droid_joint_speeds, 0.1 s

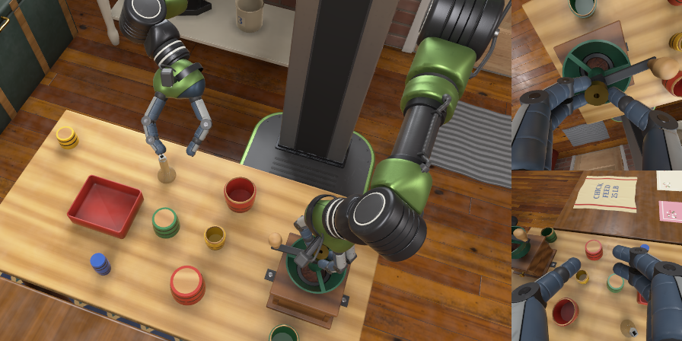R joints 17 -14 105 64 -80 30, 517 -191 269, 79 21 -57, 26 -97 0, 38, tips 0 -28 145, 12 27 147, -12 27 147. L joints -5 28 60 37 -101 72, 599 107 208, 1 0 -100, -44 -90 -1, 19, tips 0 20 144, 12 -15 145, -12 -17 146. Torso joints 840. Base. Camera 927 78 990, -49 -14 -86, -32 95 3

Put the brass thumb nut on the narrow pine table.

[0.00, 0.01, -0.01, 0.00, 0.00, 0.00, 0.70, 0.000, 0.000, 0.000, 0.000, 0.000, 0.000, 0.000, 0.000, 0.000, -0.01, -0.41, 0.59, -0.12, 1.18, 1.79, 0.97, 0.000, 0.000, 0.000, 0.000, 0.000, 0.000, 0.000, 0.000, 0.000, 0.000, 0.000, 0.000, 0.00]
